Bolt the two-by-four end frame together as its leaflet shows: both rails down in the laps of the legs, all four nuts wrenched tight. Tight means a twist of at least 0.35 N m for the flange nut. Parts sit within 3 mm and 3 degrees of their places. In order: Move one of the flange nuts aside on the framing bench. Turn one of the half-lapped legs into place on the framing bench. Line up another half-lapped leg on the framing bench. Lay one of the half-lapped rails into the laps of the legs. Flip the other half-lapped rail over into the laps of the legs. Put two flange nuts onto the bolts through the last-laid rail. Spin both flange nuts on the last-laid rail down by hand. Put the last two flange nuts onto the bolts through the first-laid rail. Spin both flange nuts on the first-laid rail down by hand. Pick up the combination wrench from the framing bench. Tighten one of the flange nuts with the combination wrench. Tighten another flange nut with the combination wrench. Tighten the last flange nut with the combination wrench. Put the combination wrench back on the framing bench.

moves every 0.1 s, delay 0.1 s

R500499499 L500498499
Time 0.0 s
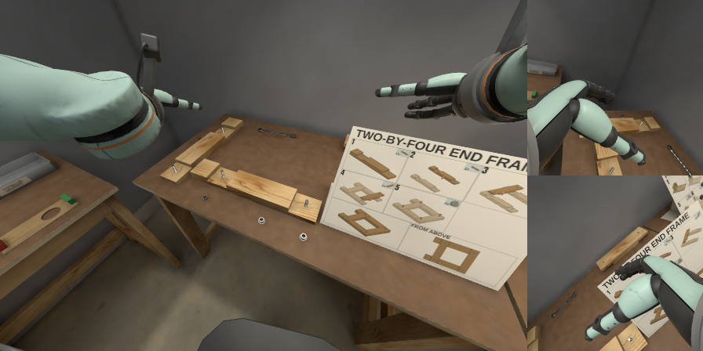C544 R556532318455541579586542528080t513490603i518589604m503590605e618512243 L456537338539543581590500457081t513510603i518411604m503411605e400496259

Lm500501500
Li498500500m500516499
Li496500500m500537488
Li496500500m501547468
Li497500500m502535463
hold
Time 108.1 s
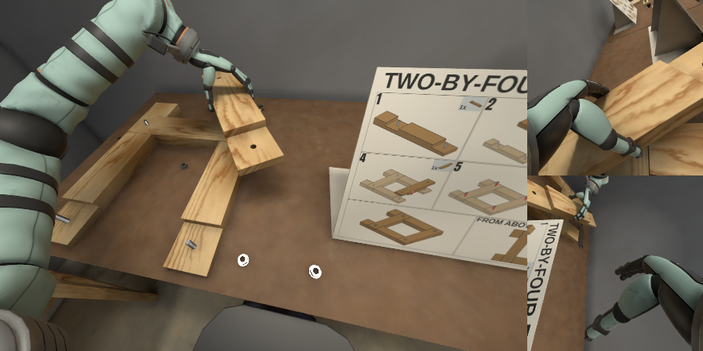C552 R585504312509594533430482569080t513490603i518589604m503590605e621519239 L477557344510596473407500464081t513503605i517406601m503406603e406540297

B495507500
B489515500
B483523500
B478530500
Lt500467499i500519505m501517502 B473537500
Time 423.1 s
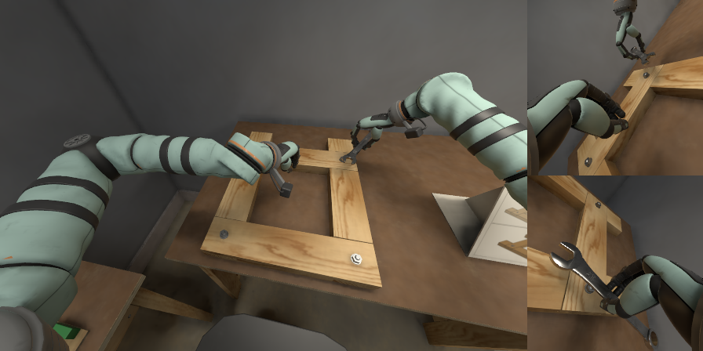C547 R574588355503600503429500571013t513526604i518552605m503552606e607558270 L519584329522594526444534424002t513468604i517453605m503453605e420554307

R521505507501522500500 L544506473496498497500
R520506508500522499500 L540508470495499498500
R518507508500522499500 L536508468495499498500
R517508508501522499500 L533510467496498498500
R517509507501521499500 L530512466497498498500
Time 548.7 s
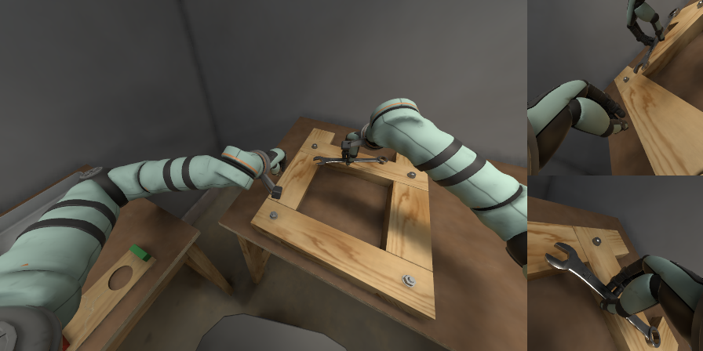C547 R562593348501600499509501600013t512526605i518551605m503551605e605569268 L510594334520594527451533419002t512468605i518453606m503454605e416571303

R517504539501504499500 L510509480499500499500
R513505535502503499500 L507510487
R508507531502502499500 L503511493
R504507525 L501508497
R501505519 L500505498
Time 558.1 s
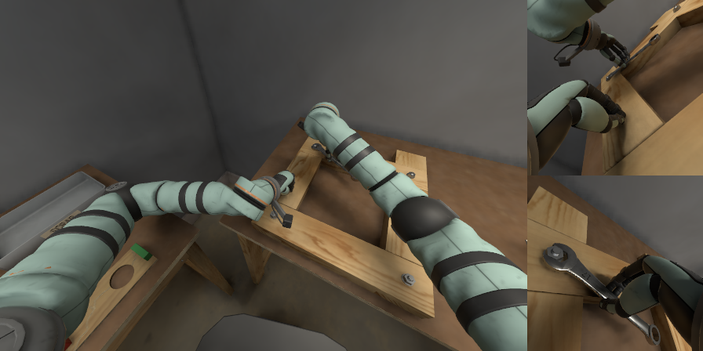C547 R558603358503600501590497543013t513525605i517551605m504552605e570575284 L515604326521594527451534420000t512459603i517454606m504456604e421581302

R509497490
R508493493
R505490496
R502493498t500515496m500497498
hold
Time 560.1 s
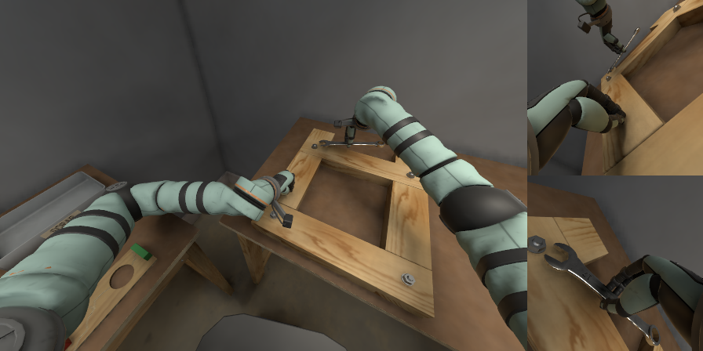C547 R574598375507600497519502598013t512526605i518551605m503552605e586566282 L515604326521594527451534420000t512459602i517454606m504456604e421581302

R500500514501485500500
R501500509501491500500
R500499505501495500500
hold
hold
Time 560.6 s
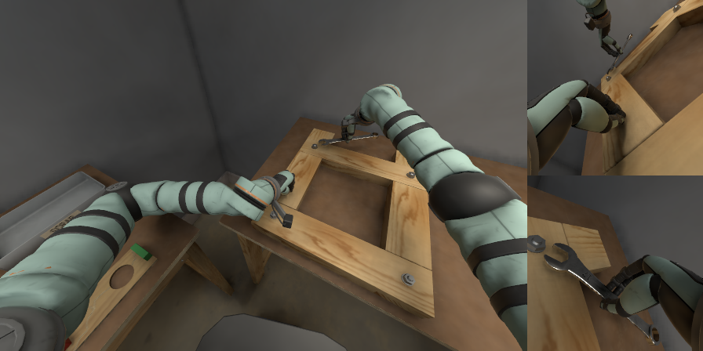C547 R574598381508600499499501600013t512526605i518551605m503552605e580561285 L515604326521594527451534420000t512459602i517454606m504456604e421581302

R500503500501502501500
R500505501502504502500
R500506502503504502500
R499506501503503502500
R497505500
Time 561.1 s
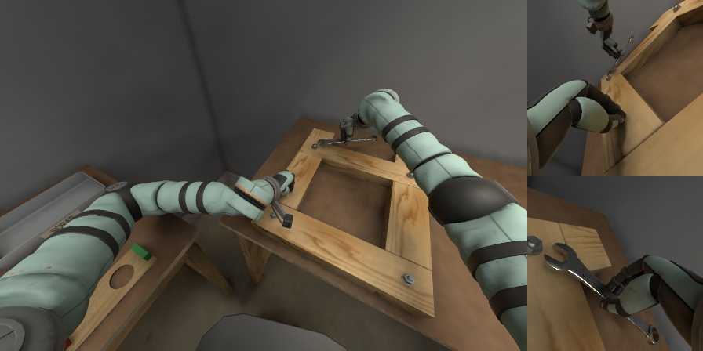C547 R574601381505600503504497600013t512526605i518551605m503552605e581563285 L515604326521594527451534420000t512459602i517454606m504456604e421581302

R496503499500501501500
R494502498
R493501498
R492500498
R491499498
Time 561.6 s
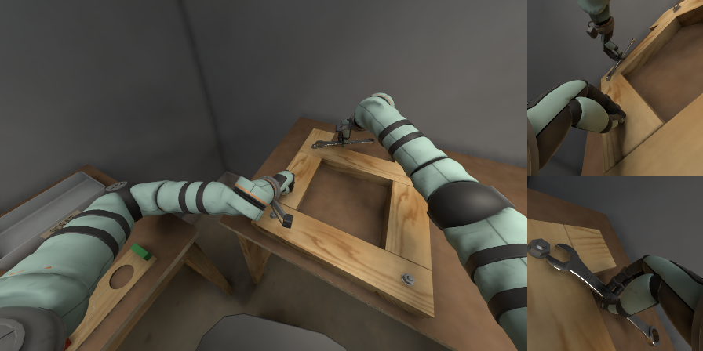C547 R571603381504600503506497600013t510526605i518551605m503552605e581566284 L515604326521594527451534420000t512459602i517454606m503457604e420581302

R490499498t505513496m500495498 L500510501
R490499498
R493500498t505513496i500489496m500495498
R497501499t501505498i500497499m500499500
R499500500t499493503i500504502m500502502
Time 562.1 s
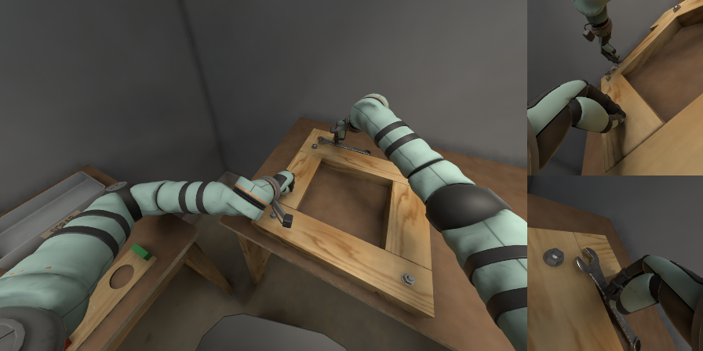C547 R567602380504600503506497600000t514536602i518545603m503548603e581567284 L515604326521594527451534420000t512459602i517454606m504457604e421581302

Rt499496503i500501502m500499502
Rt499498502
Rt500503501i500497501m500496501
R500499500t500495500i500505500m500505500
R501497500t500488500i500512500m500511500
R503496500500501501500t500487500i500512500m500512500
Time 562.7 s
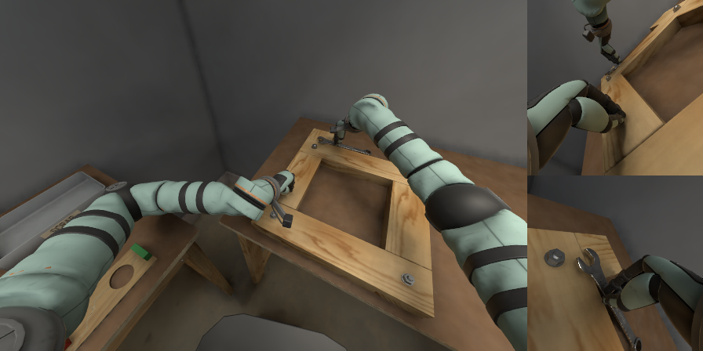C547 R567602380504600503505497600001t513533605i518546606m503547606e581567284 L515604326521594527451534420000t512459602i517454606m504457604e420581302

R508497500501502503500
R513498500501503505500t500496500m500503500
R516500500502504507500
R519501500502504507500
R520502500502504507500
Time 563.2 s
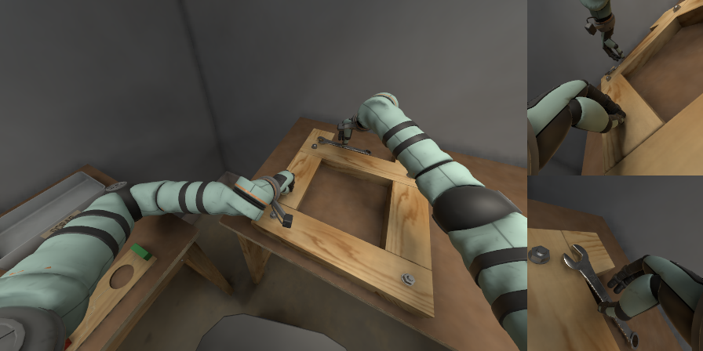C547 R572601380497600505510495599025t513520605i518558606m503558605e584567282 L515604326521594527451534420000t512459602i517454606m504457604e420581302

R519502500502504508500
R520502500502505508500
R518502500502504507500
R513502500502503505500
R508503500501502503500
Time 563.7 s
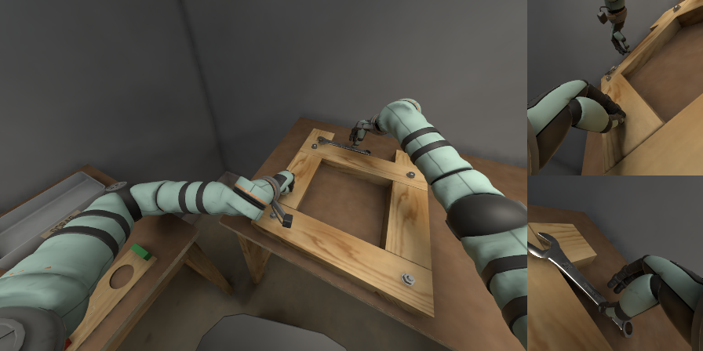C547 R581602380484598509518494598025t513520605i518558606m503558605e589569280 L515604326521594527451534420000t512459602i517454606m504457604e420581302

R502506500
R499508501
R498508501
R498508501
R498508501
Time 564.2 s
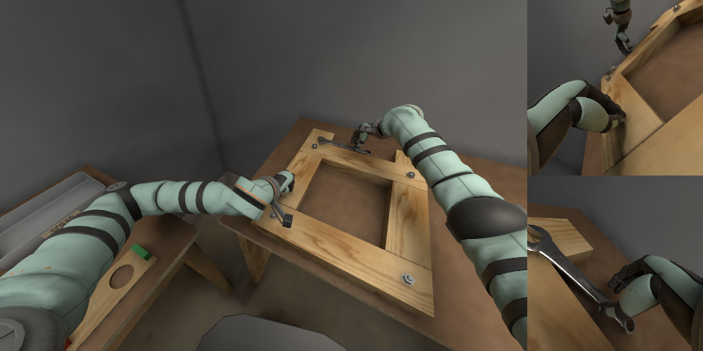C547 R584606380481598511521493598025t513520605i518558606m503558605e590570279 L515604326521594527451534420000t512459602i517454606m504457604e420581302

R497507502
R496504503
R495501504
R495499505
R494498505
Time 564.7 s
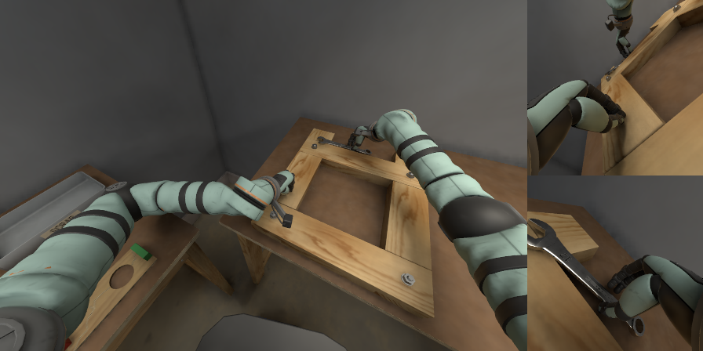C547 R582609382481598511521493598025t513520605i518558606m503558605e587571281 L515604326521594527451534420000t512459602i517454606m504457604e420581302

R493497504500499500500
R493497503500497500500
R492498503500496500500
R491498503500496500500
R491498503500496500500
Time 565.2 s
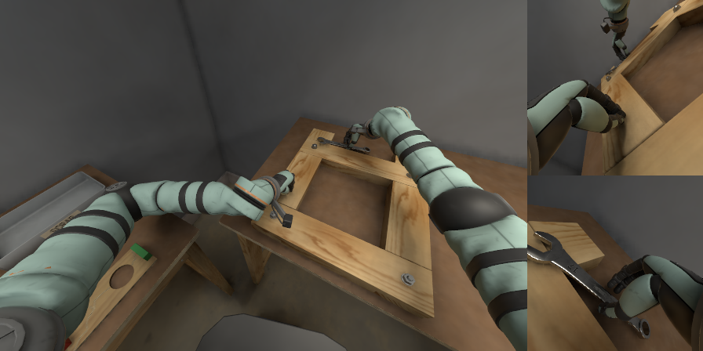C547 R578608384480598510517493598026t513520605i518558606m503558605e582568283 L515604326521594527451534420000t512459602i517454606m504457604e420581302

R491498503500496500500t500501500
R494498502500497500500
R497498501
R498500500500499500500
R499500499
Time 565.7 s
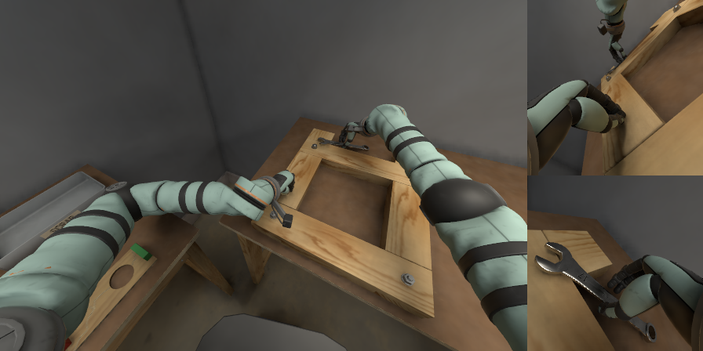C547 R575607385480597509511493599026t513520605i518558606m503558605e578565285 L515604326521594527451534420000t512459602i517454606m504457604e420581302

hold
hold
hold
R500499499501499500500
R499499499501498500500
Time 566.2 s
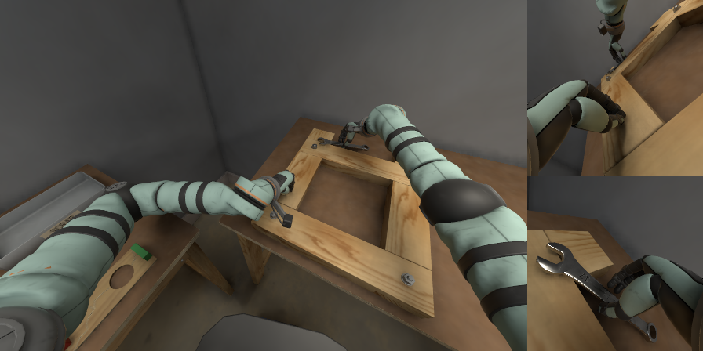C547 R574607385480598509510493599025t513520605i518558606m503558605e578565285 L515604326521594527451534420000t512459602i517454606m504457604e420581302

R499500498502496500500
R499499498503495500500
R499500498503496500500
R499500498502497500500
hold
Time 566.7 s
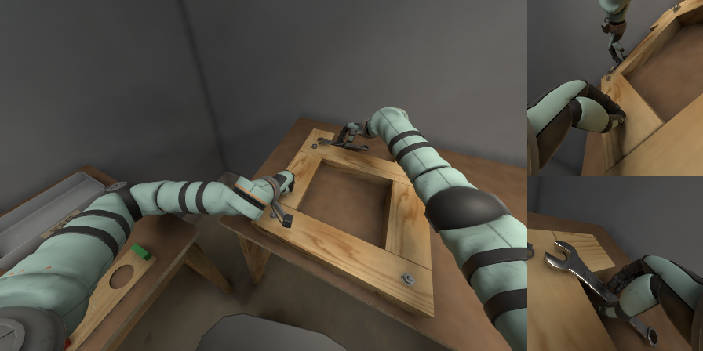C547 R574607385479597512503488599025t513520605i518558606m503558605e581568283 L515604326521594527451534420000t512459602i517454606m504457604e420581302

R500500500500499500500
hold
hold
Rt500504500i500496500m500497500
Rt500506500i500493500m500495500
Rm500495500
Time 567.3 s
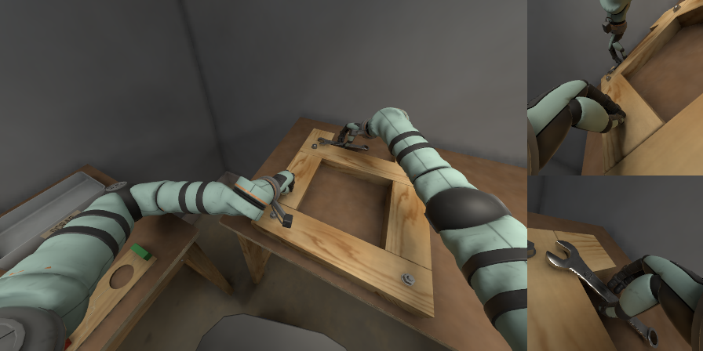C547 R574607385479597512502488599025t513521605i518558606m503558605e581568283 L515604326521594527451534420000t512459602i517454606m504457604e420581302

Rt500501500i500493500m500495500
Rt500499500i500498500m500495500
Ri500498499m500494500
Rm500496500
Rt501508498i500493498m500499499
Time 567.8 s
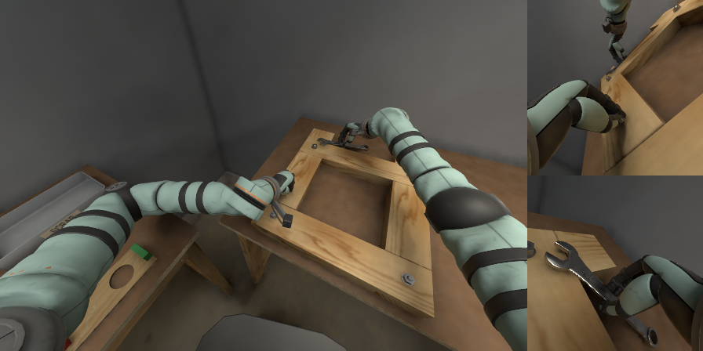C547 R574607385479597512502488599016t512522605i518551606m503551606e581568283 L515604326521594527451534420000t512459602i517454606m504457604e420581302

Rt501514496i499490497m500498498
Rt502518495i499489497m500497498
Rt501516495m500496498
hold
Ri499489496
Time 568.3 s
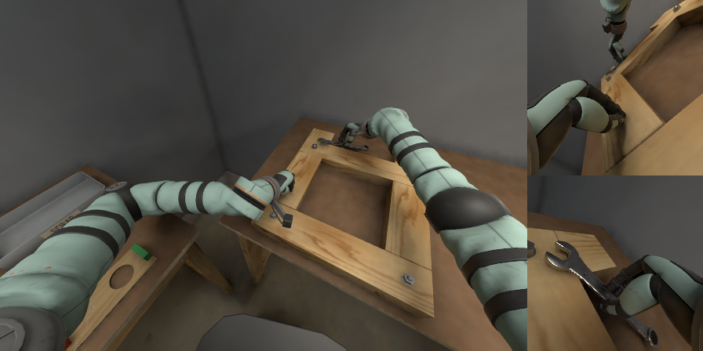C547 R574607385479597512502488599013t512524605i518550606m503550605e581568283 L515604326521594527451534420000t512459602i517454606m504457604e420581302

hold
hold
hold
R500499499
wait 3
R499498500
R499497500
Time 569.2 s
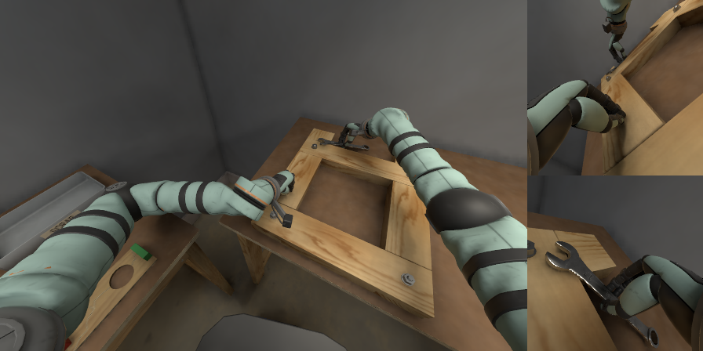C547 R574607384479597512502488599013t512524604i517550606m503550605e582569283 L515604326521594527451534420000t512459602i517454606m504457604e420581302

R500495499499500499500
R500492499499500498500
R499491499498500496500
R499490498497500494500
R499490497497500492500
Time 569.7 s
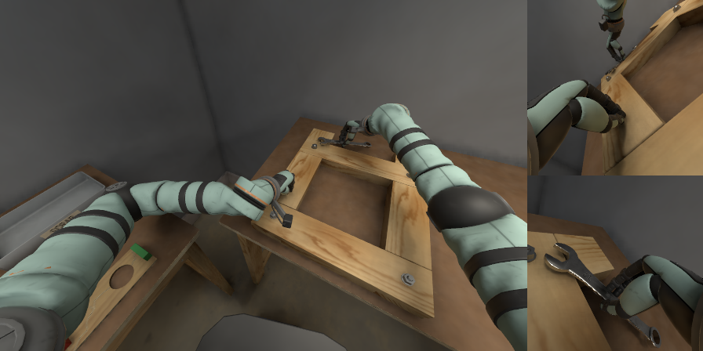C547 R574605384481598511502489599013t512524604i517550606m503550605e582567283 L515604326521594527451534420000t512459602i517454606m504457604e420581302

R500492497497500491500
R501494496496500491500
R501494496496500492500
R501495497496500492500
R500497497497500493500
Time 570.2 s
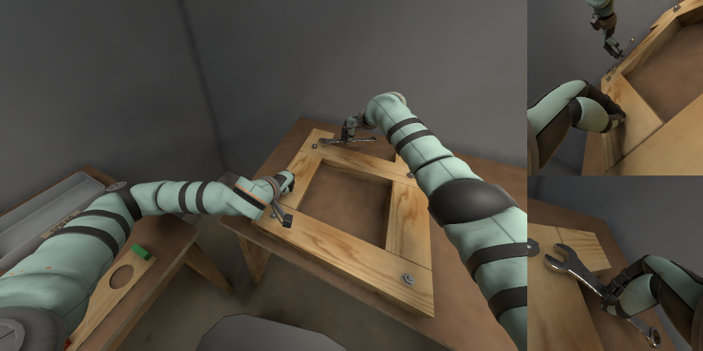C547 R574601382498600504500496600013t512524604i517550606m503550605e581564284 L515604326521594527451534420000t512459602i517454606m504457604e420581302

R497499497498500495500
R496502498
R496503499
R497502499
hold
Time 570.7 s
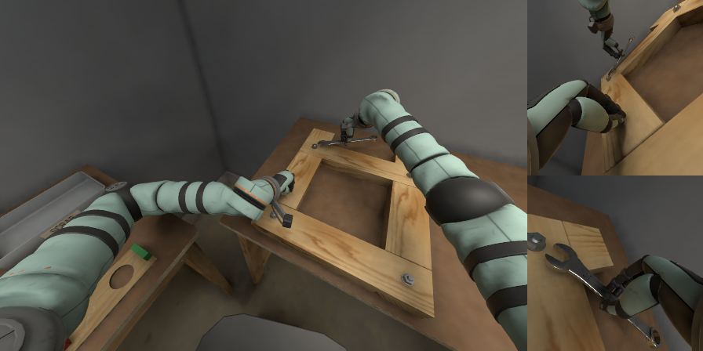C547 R573601381506600501500499600013t512524604i517550606m503550605e580564285 L515604326521594527451534420000t512459602i517454606m504457604e420581302

hold
hold
R500500499500500501500
R500499499500500502500
R499499499501500503500
R498500499501500503500
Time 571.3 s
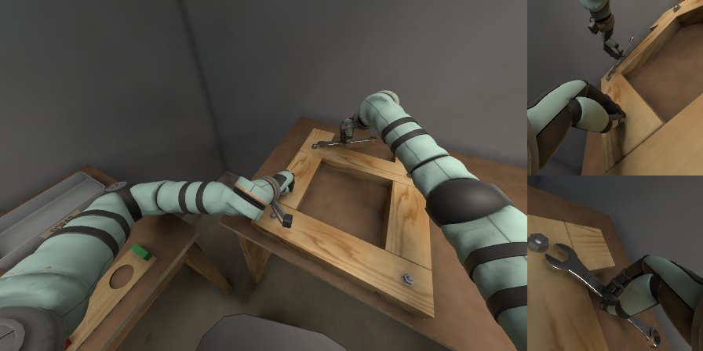C547 R573602381504600501500499600013t512524604i517550606m503550605e580564284 L515604326521594527451534420000t512459602i517454606m504457604e420581302

R498500499
R498499499
hold
hold
R500500500502501500500
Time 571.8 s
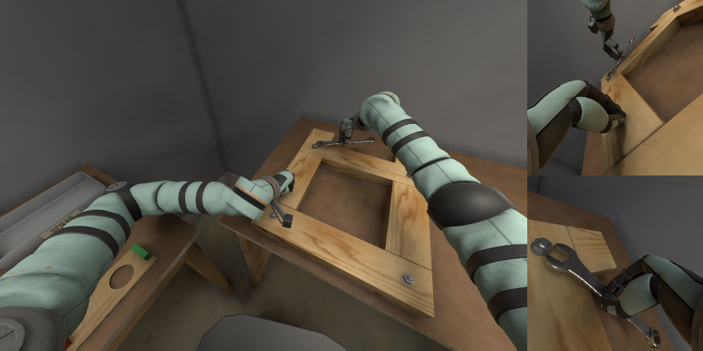C547 R572602380502600502500498600013t512524604i517550606m503550605e581566284 L515604326521594527451534420000t512459602i517454606m504457604e420581302

R499500499503502500500
R498500498
R498499499
R497499500
R496499499
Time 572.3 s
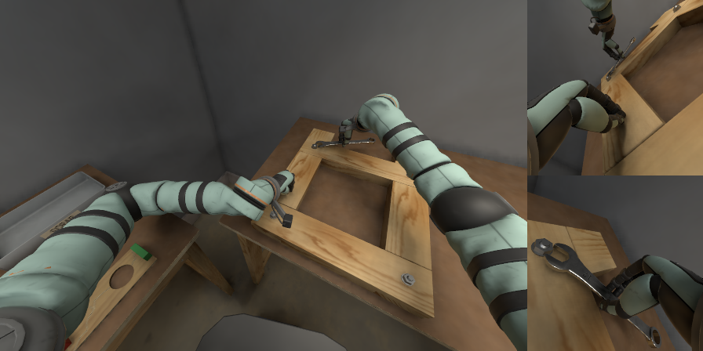C547 R571602380502600505502495600013t512524604i517550606m503550605e583568283 L515604326521594527451534420000t512459602i517454606m504457604e420581302

R496499499
R497500499
hold
R499499500
R499499500
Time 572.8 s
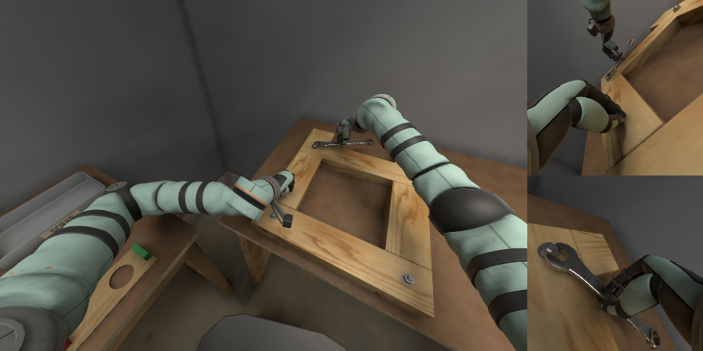C547 R570602380502600505502495600013t512524604i517550606m503550605e583568283 L515604326521594527451534420000t512459602i517454606m504457604e420581302

hold
hold
hold
R498499499
R496499499
R495500499
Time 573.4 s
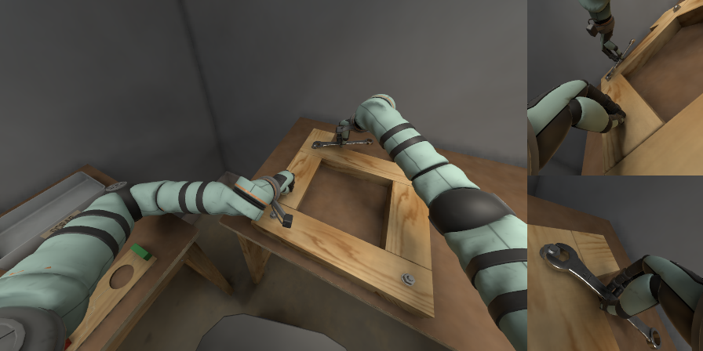C547 R569602379502600505502495600013t512524604i517550606m503550605e583568283 L515604326521594527451534420000t512459602i517454606m504457604e420581302

R495500499
R496499499
R497499499e501498499
Re501498499
hold
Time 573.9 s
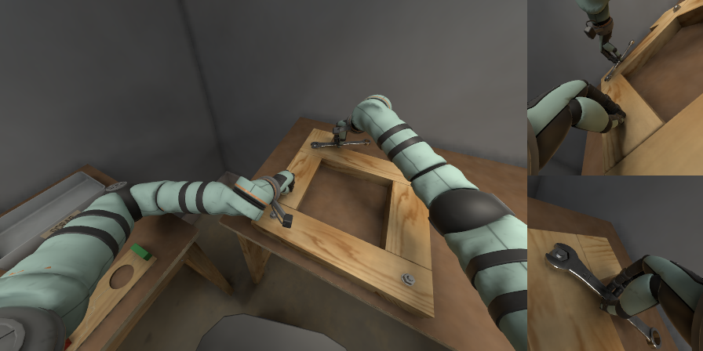C547 R567602379502600505502495600013t512524604i517550606m503550605e583569283 L515604326521594527451534420000t512459602i517454606m504457604e420581302

hold
R499499498500502500500
R499499496500505500500
R500500493500509500500
R499499490500513501500t501514496m501495498
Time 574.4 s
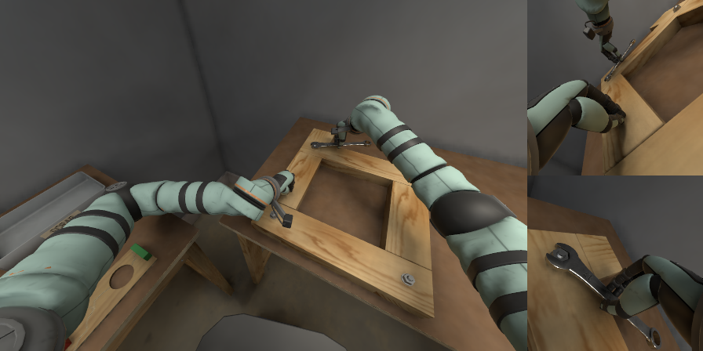C547 R567602378502600505506495600013t512525604i517550606m503550605e584569282 L515604326521594527451534420000t512459602i517454606m504457604e420581302

R498499488500516501500
R497500487500517500500
R496499487500517500500
R496499487499516500500t501512497m500493497
R495500488499516500500
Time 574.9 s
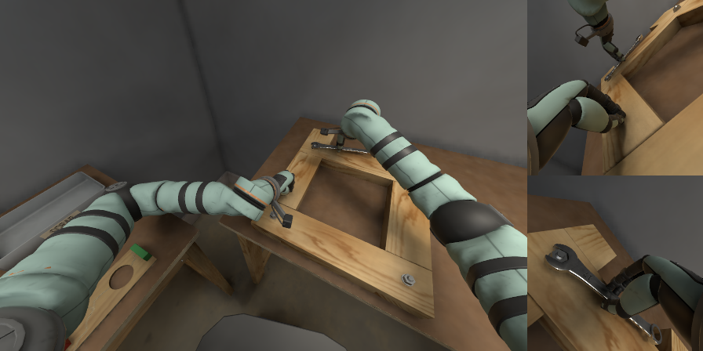C547 R565602371503600505537494593013t512526604i517552606m504552606e585573280 L515604325521594527451534420000t512459602i517454606m504457604e420581302

R494500489500515500500
R495499491500511500500e495501501
R496499494499507500500t502510497m500491496
R497499496
hold
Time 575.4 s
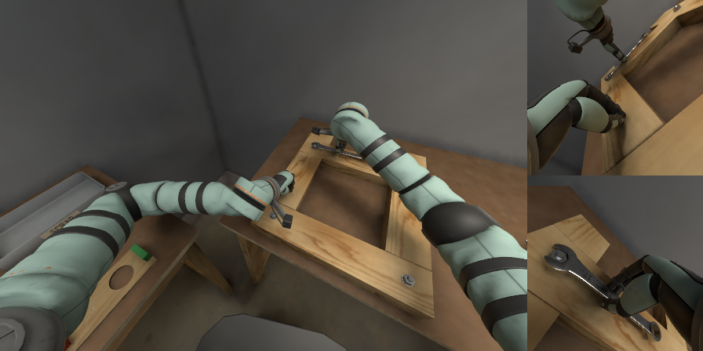C547 R564603368504600505556494583013t511527604i517552607m503553606e582575280 L515604325521594527451534420000t512459602i517454606m504457604e420581302

hold
R501499501499495500500
R503499504499490500500
R502499503500492500500i500486495
R502499502
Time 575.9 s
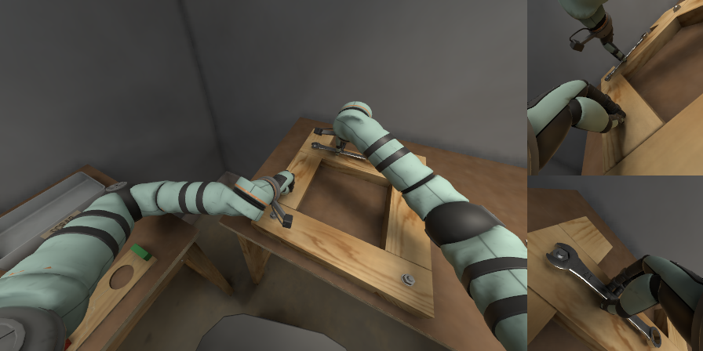C547 R564602369503600504548495588013t512525605i517550606m503551605e583575280 L515604326521594527451534420000t512459602i517454606m504457604e420581302

R503500501t501514496i500488496m501495498
R504499499
R507499498
R511499498
R513498497
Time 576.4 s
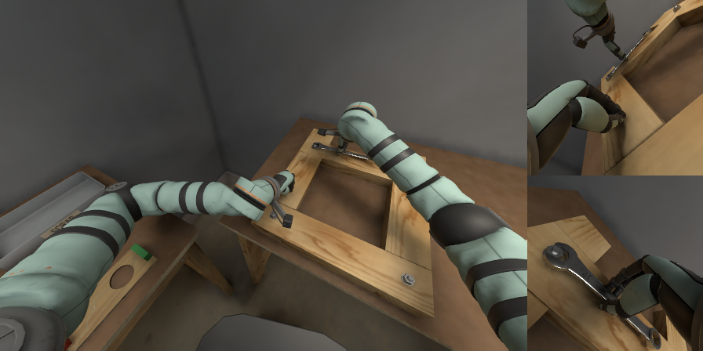C547 R567603369503600505547494588013t513524605i518549606m503550605e585575280 L515604326521594527451534420000t512459602i517454606m504457604e421581302

R513497497
R509493498
R506489499
R502492500
R500497500
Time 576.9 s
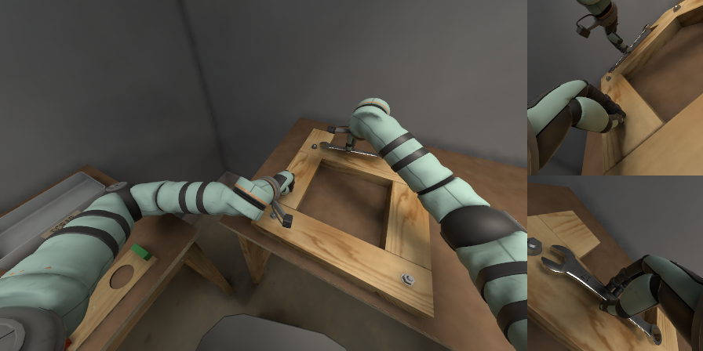C547 R572600368503600505547494588013t512524605i518549606m503550605e589574278 L515604326521594527451534420000t512459602i517454606m504457604e420581302

hold
hold
R505498502 L500506501
R510497504501500500500 L500501501
R519496506503499500500 L500492500
R527495508505499499500 L499481500
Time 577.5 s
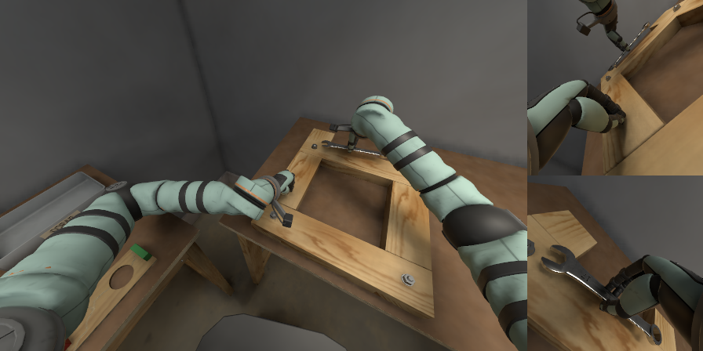C547 R574599368503600505547494588013t512524605i518549606m503550605e590573278 L515604326521594526451533419000t512459603i517455606m504458604e420581302

R532493510506500499500 L493474500501500501500i500511496
R536493510507500499500t503515496i499490497 L486474500
R536495510507500498500 L476478503501500502500
R537499511507500498500 L468482506501499503500
R536503512507500499500 L463485507501499503500
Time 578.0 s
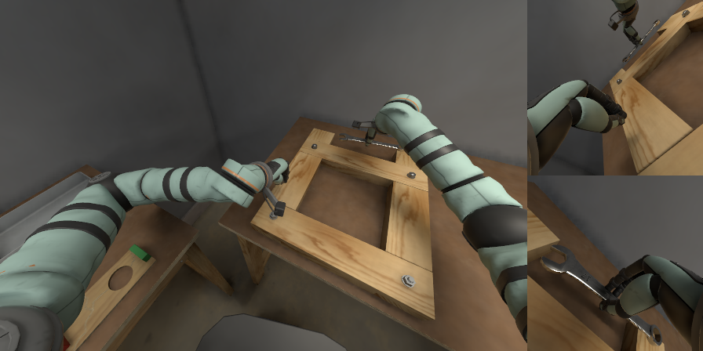C547 R592597374505599515546484587013t512524605i519549606m503550605e595571275 L509593327519594527450533420000t512460603i518456606m504457605e415573302

R537505512507500499500 L461486507501500503500
R534507511506499498500 L461486507501500503500t501498499i499505498m500501499e466475484
R529510508505500498500 L462485506501499504500t501501500i499503499m499500500e467474482
R520513505504500499500 L462485506501499504500
R511516502503500499500 L462486507501500503500i500503499
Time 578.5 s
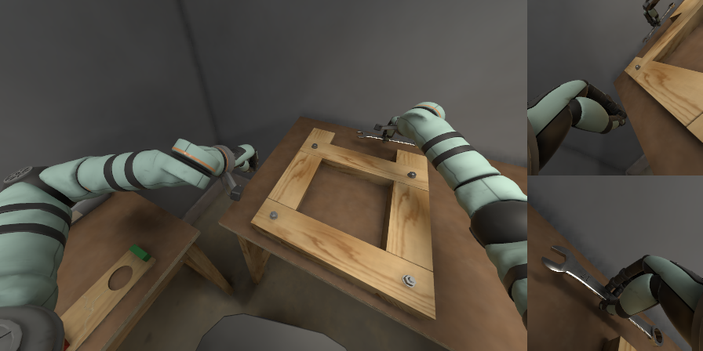C547 R612601381507596526545474585013t513524605i519549606m503550605e596568275 L488585331513595529449532420000t512462603i518456606m503457605e396560294

R505518500 L464487507500500503500m501500500
R500516499501500500500 L468488506500499503500m501501500
R499512498 L477491504501499502500
R500509497 L486494501501500502500
R500505497 L494496500
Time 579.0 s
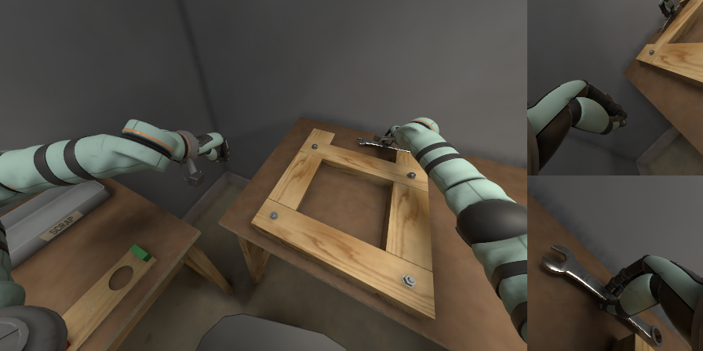C547 R615609383508596528545471585013t513524605i519549606m503550605e593570277 L471579335508595530448530420000t512462604i519456606m503457605e382549281

R499502497
hold
hold
Ri499489495m500496498
hold
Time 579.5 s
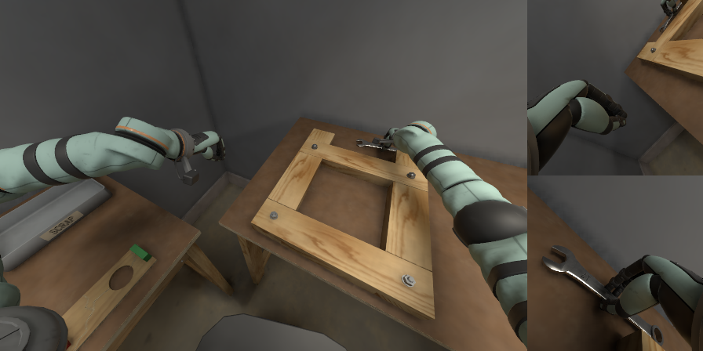C547 R615612383508595529545471585013t513524605i519549607m503550605e592571277 L468578335507595531448530420000t512463604i519456606m504458605e382548280

Lt500499499
hold
hold
L501499499i500502499
hold
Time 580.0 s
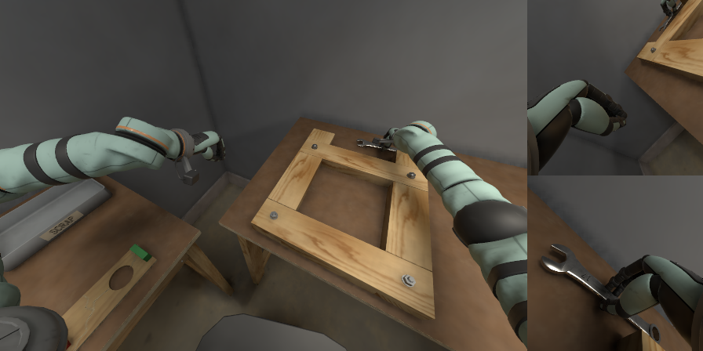C547 R615612383508595529545471585013t512524605i519549606m503551605e592571277 L468578335507595531448530420000t512463603i519456606m504458605e382548280

hold
R500498498 L500499499
hold
hold
hold
